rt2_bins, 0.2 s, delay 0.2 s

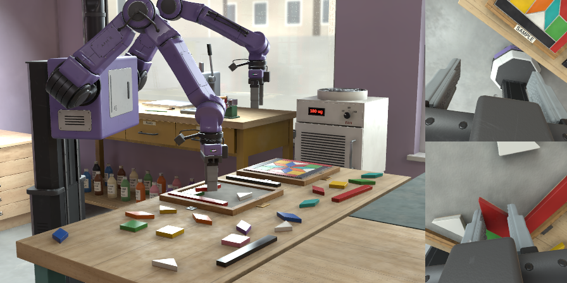R 475 -209 45, 0 0 -100, 36 -93 0, 32. L 530 295 224, 0 0 -100, 0 -100 0, 94. Base. Camera 832 -1747 445, -22 96 -17, 98 22 -1

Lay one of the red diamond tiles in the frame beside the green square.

0 128 128 127 128 128 128 181 128 128 128 128 128 128 0 128 128 128
